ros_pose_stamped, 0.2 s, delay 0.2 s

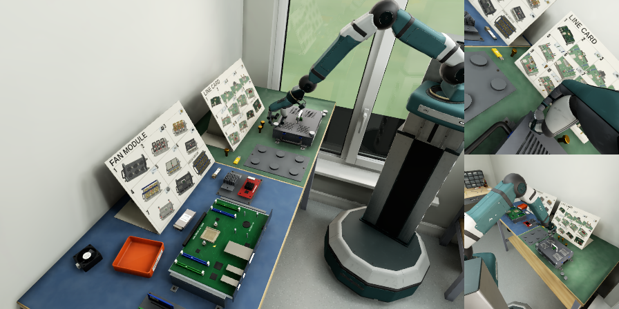R 384 -540 68, 0 0 -100, 49 -87 0, 11, tips 17 28 124, 15 64 124, 7 44 74. Base. Camera 1393 148 832, -57 -54 -62, -69 72 0
pose: {position: {x: 0.3843, y: -0.5405, z: 0.0684}, orientation: {x: 0.967, y: 0.255, z: 0.000, w: 0.000}}
gripper: {position: 0.0111}
thumb: {thumb_x: 0.0172, thumb_y: 0.0284, thumb_z: 0.1242}
index: {index_x: 0.0153, index_y: 0.0644, index_z: 0.1242}
middle: {middle_x: 0.0067, middle_y: 0.0444, middle_z: 0.0740}
base: {forward: 0.0000, left: 0.0000, turn_left: 0.000}

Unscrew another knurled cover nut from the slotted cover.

pose: {position: {x: 0.3843, y: -0.5406, z: 0.0684}, orientation: {x: 0.967, y: 0.255, z: 0.001, w: 0.000}}
gripper: {position: 0.0000}
thumb: {thumb_x: 0.0125, thumb_y: 0.0418, thumb_z: 0.1215}
index: {index_x: 0.0172, index_y: 0.0516, index_z: 0.1213}
middle: {middle_x: 0.0066, middle_y: 0.0446, middle_z: 0.0747}
base: {forward: -0.0001, left: 0.0000, turn_left: 0.000}
